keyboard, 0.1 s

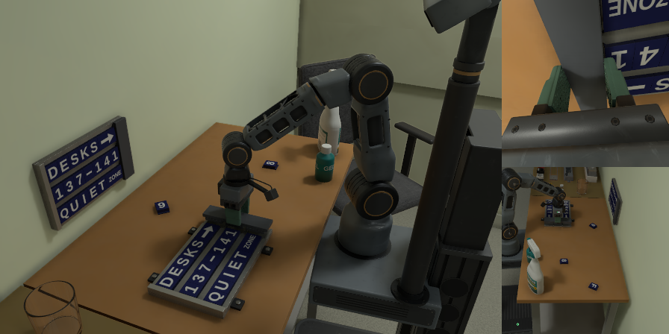R -36 637 878, 0 100 -1, -37 -1 -93, 45. Base. Camera 690, 0 49 87, 100 0 0

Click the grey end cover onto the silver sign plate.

> f2 x10
